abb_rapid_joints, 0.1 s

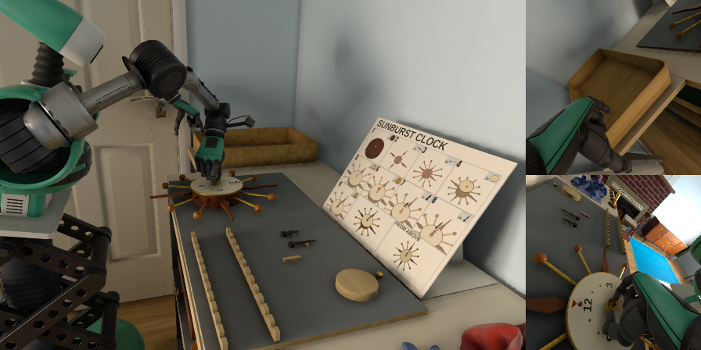R joints 133 -14 -134 70 136 -98 173, 476 9 58, 0 -1 -100, -41 -91 0, 10, tips 18 29 107, 18 62 108, 6 45 63, -10 43 56, -22 42 50. L joints 137 104 -113 105 93 -65 -15, 464 492 96, -1 1 -100, -97 26 1, 62, tips 15 6 124, 15 -99 125, 6 -43 74, -10 -40 66, -22 -39 60. Torso joints 162. Base. Camera 291 -984 457, 30 89 -34, 95 -30 3
T_ROB_R: MoveAbsJ [133.4,-13.8,-134.0,70.2,136.4,-97.9,172.6], vmax, fine, tool0;
T_ROB_R: g_MoveTo 9.8;
T_ROB_R: Set_thumb [17.6,28.9,107.1];
T_ROB_R: Set_index [17.7,62.4,108.3];
T_ROB_R: Set_middle [6.4,45.0,63.0];
T_ROB_R: Set_ring [-10.4,43.0,55.8];
T_ROB_R: Set_little [-21.8,41.5,50.5];
T_ROB_L: MoveAbsJ [136.6,104.5,-113.4,104.6,93.3,-65.0,-14.9], vmax, fine, tool0;
T_ROB_L: g_MoveTo 62.0;
T_ROB_L: Set_thumb [14.8,5.9,124.1];
T_ROB_L: Set_index [15.1,-98.6,124.9];
T_ROB_L: Set_middle [6.5,-43.5,74.3];
T_ROB_L: Set_ring [-10.1,-40.1,65.8];
T_ROB_L: Set_little [-21.7,-38.8,59.6];
Set_torso [161.5];
Set_base [0.0,0.0,0.0];

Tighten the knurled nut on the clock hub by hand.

T_ROB_R: MoveAbsJ [133.5,-13.7,-134.0,70.4,136.3,-97.8,172.6], vmax, fine, tool0;
T_ROB_R: g_MoveTo 12.6;
T_ROB_R: Set_thumb [17.5,26.5,107.2];
T_ROB_R: Set_index [17.1,65.0,108.4];
T_ROB_R: Set_ring [-10.2,42.5,55.9];
T_ROB_R: Set_little [-21.1,40.7,51.1];
T_ROB_L: g_MoveTo 62.1;
T_ROB_L: Set_thumb [15.4,5.2,124.3];
T_ROB_L: Set_index [15.2,-98.8,124.8];
T_ROB_L: Set_middle [5.7,-43.6,74.6];
T_ROB_L: Set_ring [-10.1,-40.0,65.8];
T_ROB_L: Set_little [-21.5,-38.8,59.5];
Set_base [0.0,0.1,0.0];
